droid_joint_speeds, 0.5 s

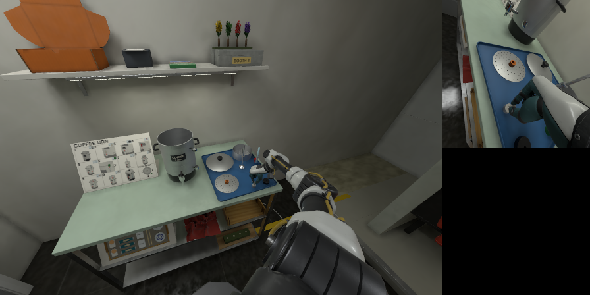R joints 4 63 53 100 -55 -65, 338 -659 53, 0 0 -100, 96 28 0, 0, tips 15 34 125, 17 51 125, 6 44 70, -10 40 62, -21 40 55. Torso joints 388. Base. Head -46 35. Camera 59 -71 747, 56 -59 -58, -72 -69 1

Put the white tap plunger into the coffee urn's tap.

[-0.14, 0.09, 0.16, 0.08, 0.09, 0.12, 1.00, 0.000, -0.001, 0.000, 0.000, 0.002, 0.000, 0.000, 0.000, -0.004, 0.000, 0.002, -0.001, 0.000, 0.000, 0.000, 0.000, 0.000, 0.000, 0.000, 0.00, 0.00]
